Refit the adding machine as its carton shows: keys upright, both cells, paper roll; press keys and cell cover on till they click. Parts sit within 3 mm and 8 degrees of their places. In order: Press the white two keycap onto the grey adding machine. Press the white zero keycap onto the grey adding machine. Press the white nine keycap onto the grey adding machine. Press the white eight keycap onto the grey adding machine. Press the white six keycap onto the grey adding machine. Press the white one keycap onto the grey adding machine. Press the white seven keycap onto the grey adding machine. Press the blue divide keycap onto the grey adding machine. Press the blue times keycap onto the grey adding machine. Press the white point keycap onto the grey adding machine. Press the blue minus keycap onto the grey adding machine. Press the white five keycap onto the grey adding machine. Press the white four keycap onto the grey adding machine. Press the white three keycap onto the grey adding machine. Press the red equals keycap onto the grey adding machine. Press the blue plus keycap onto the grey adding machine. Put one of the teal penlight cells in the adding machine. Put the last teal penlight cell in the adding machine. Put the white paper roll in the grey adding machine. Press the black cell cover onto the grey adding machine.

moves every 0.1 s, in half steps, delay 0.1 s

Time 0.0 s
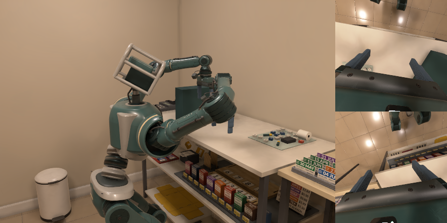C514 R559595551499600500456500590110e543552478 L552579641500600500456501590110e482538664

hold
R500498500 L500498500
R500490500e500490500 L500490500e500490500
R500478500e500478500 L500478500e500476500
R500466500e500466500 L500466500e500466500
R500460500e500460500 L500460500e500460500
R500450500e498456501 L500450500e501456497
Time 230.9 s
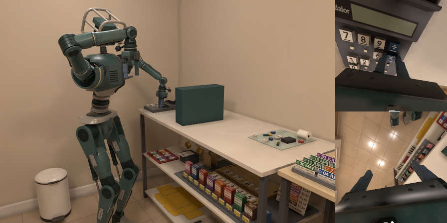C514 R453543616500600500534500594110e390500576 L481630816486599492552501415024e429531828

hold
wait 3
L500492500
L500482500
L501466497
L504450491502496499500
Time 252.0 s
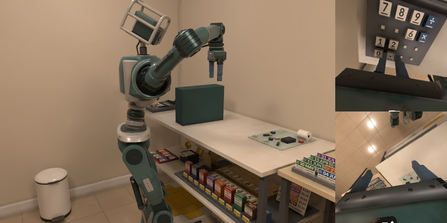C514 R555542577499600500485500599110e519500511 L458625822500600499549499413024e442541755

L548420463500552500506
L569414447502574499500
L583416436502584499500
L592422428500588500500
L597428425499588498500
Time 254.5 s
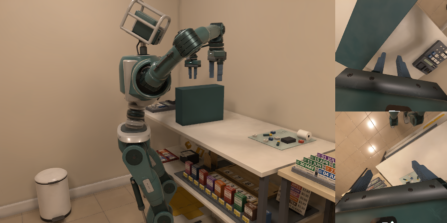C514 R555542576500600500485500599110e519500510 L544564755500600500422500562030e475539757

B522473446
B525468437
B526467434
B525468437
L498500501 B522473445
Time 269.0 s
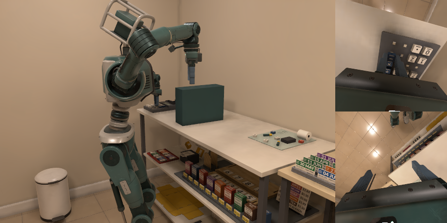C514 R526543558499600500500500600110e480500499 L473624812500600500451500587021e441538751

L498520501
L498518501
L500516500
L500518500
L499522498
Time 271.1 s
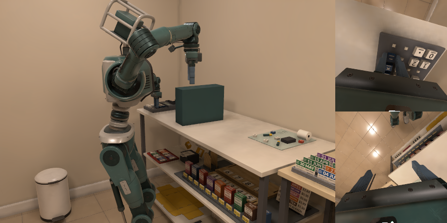C514 R526542558499600500500500600110e480500499 L472629812499600500451500587024e444540752

L500484500
L502468496
L508450490500502500500e465492496
L524430478500508500500
L540418463500516500506
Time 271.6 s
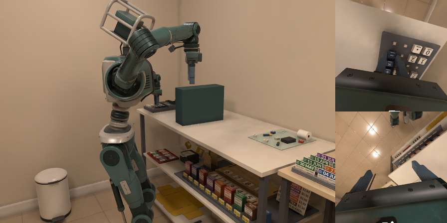C514 R526542558499600500500500600110e480500499 L474620810499600500451500587024e437537751

L555414449500520500500
L565420438500520500500
L572426431500518500500
L574432430498518501500
L577436428497520499500
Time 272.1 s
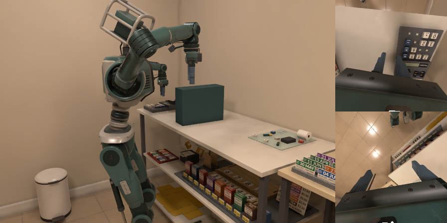C514 R526543558499600500500500600110e480500499 L488601797499600500465499594030e432534749

L578440425499520498500
L578442425500518500500
L578444425500518500500
L580446424497520499500
L580448424497520499500
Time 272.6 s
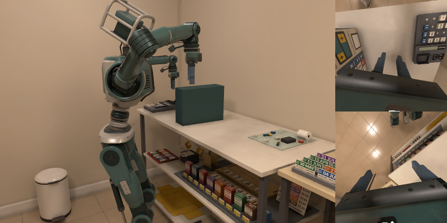C514 R526542558499600500500500600110e480500499 L509584778499600500482500598030e439534751

L580450424500518500500
L581450423500518500500
L583450422500520500500
L579454427500520500500
L563464439500518500500
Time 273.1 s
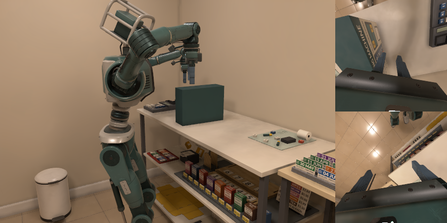C514 R526542558500600500500500600110e480500499 L530571757499600500500500600030e460538752

L545474455499518498500
L524486478
L507496493500504500500
L502500499
hold
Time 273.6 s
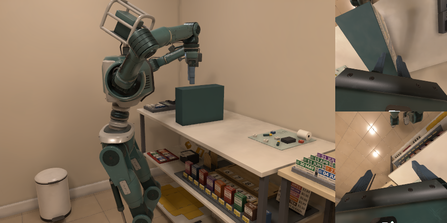C514 R526543558499600500500500600110e480500499 L541565747500600500512500599030e472539750

B501500499
B508498491
B521494477
B535489460
B547485446
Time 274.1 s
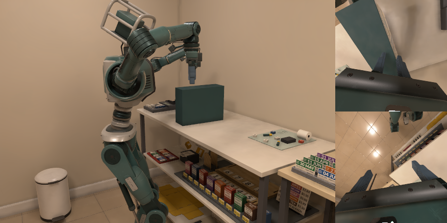C514 R526542555500600500503500600110e480500497 L547564744500600499515501599030e480539748

B554483437
B557482434
B555482436
B549483443
B540487453
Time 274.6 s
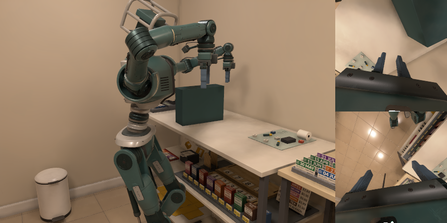C514 R539543526500600500525500597110e479500480 L601565705499600500537500593030e535539725

B528491467
B513496485
hold
hold
hold
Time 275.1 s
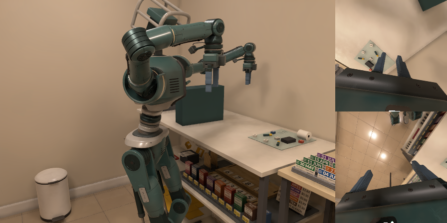C514 R542543512499600501535500594110e478500473 L622565684499600500546500589030e558539710

hold
hold
hold
hold
hold
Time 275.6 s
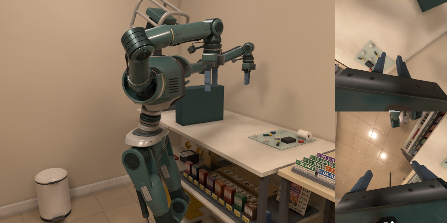C514 R541543513500600500535500594110e478500473 L621565685499600500546500589030e557539711

L513516480500508500500
L526536458500518500500
L538554436500522500500
L546562424500522500500
L549568420500520500500
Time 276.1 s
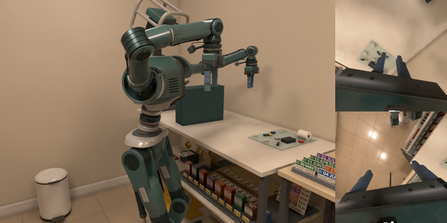C514 R541543513500600500535500594110e478500473 L626571677499600500555500584030e562541707

L549570420500520500500
L548572422499522498500
L548570422499522498500
L546572424499520498500
L546576424499520498500
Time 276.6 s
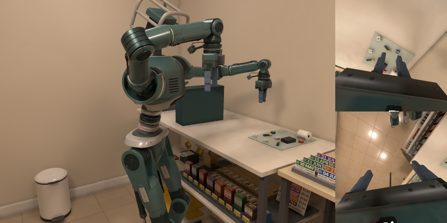C514 R541543513500600500535500594110e478500473 L639590656499600500570501572030e575548692

L546580426502522499500
L543582430502522499500e534522422
L538586436499522498500
L534588445499520498500
L523580465499520498500
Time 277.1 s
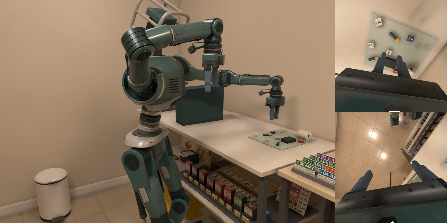C514 R541543512500600500535500594110e478500473 L651614635499600500584501555030e586557668

L512560485499520498500
L504534500499514498500
L500516500
L500504500502502499500
hold
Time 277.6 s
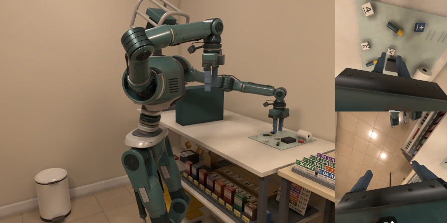C514 R541542513500600500535500594110e478500473 L653625632500600500590500544030e586560663

hold
hold
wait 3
L499500503
hold
hold
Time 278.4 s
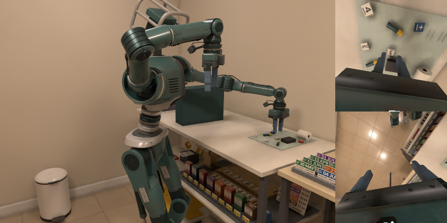C514 R541543512500600500535500594110e478500473 L653625632500600500590500544030e586560663

hold
L500518500498502501500
L500534500
L499540498500502500500
L499534498
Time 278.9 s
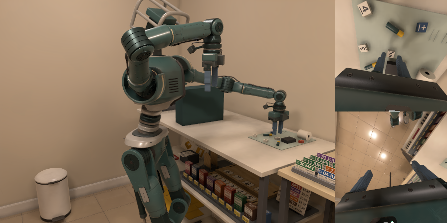C514 R541543512500600500535500594110e478500473 L653630632499600500590501543030e586562662

L502526499
L500518500
L499510498
L500506500
hold
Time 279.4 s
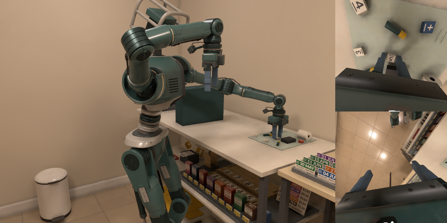C514 R541543512500600500535500594110e478500473 L653635632500600500590500543030e585565660

hold
L500500500500500500482
hold
hold
hold
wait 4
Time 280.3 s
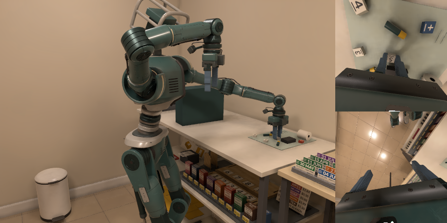C514 R541543512500600500535500594110e478500473 L653635632500600500590500543021e585565660

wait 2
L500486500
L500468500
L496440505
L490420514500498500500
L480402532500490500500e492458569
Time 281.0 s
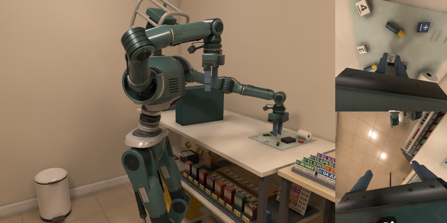C514 R541543512500600500535500594110e478500473 L653629632500600500590500543021e585562663

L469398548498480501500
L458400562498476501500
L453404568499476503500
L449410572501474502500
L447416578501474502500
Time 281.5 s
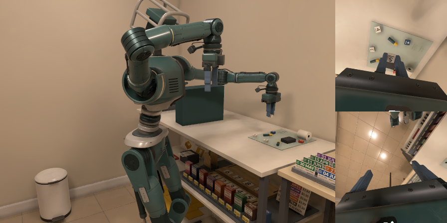C514 R541543513500600500535500594110e478500473 L644603645500600500582500557022e580552684

L447420581499476503500
L445422582499476503500
L443424583501474502500
L441426587500474500500
L441430587500474500500
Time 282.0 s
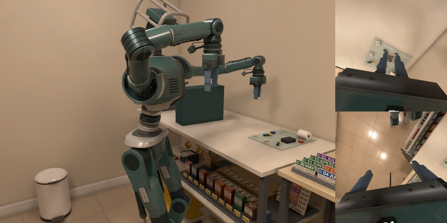C514 R541543512500600500535500594110e478500473 L630581666500600500567500574021e567545702

L443434583501474502500
L454446566499476503500
L467462549498478501500
L483482525500486500500
L494494509
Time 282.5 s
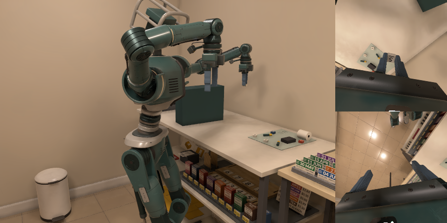C514 R541543512500600500535500594110e478500473 L617565685500600499549501587021e553539713

hold
hold
B499500501
B494503505
B484507513
B472513522
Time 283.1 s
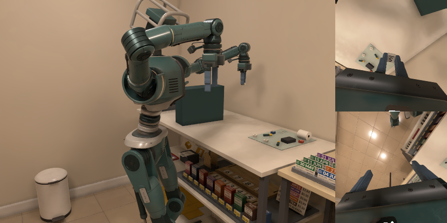C514 R541543514499600501534500594110e478500475 L614565688500600500546500589021e548539717

B461517531
B452521538
B446523544
B442524547
B440524548
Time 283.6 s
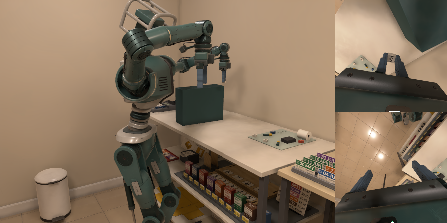C514 R534543537499600500523500597110e476500490 L586565718500600500536500593021e520539738

B440525548
B444524546
B450521541
B458517534
L502500496501500502500 B467514526
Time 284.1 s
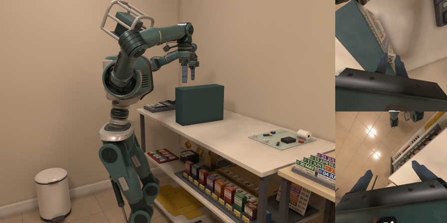C514 R517542571500600500505500600110e468500515 L535565759501600499518500598021e463539767

L503500498 B478510518
B490505509
hold
hold
hold
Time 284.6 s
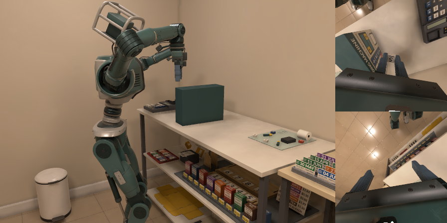C514 R512543578500600500500500600110e466500519 L522565767500600500513500599021e453539771

hold
hold
hold
hold
L484514520500492500500
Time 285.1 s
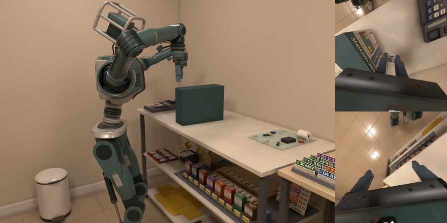C514 R512543578499600500500500600110e466500519 L522565767500600500513500599021e453539771

L466528543500482500500
L445544567500478500500
L435556584500478500500
L426562593500478500500
L425566595500480500500
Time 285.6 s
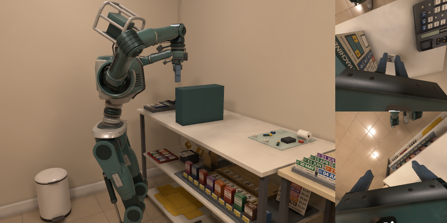C514 R512543578499600500500500600110e466500519 L512573780500600500499500600021e440536772

L424568593500480500500
L425568595500478500500
L426570593500478500500e471494495
L427572591500480500500e485502498
L431576589501480502500e497506499
